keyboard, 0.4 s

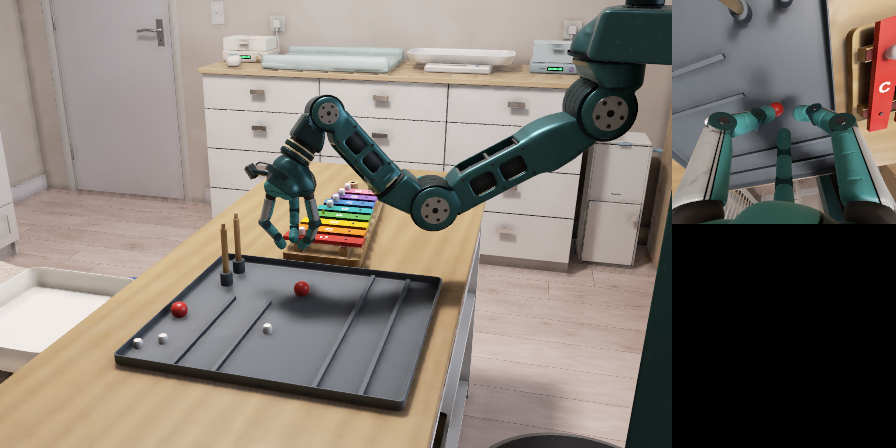R -82 481 1187, 1 100 0, 89 -1 46, 25, tips 0 -21 152, 18 11 152, -18 10 152. Base. Camera 1366, 0 35 93, 100 0 0

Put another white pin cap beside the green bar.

> a20 f23 s101 q10
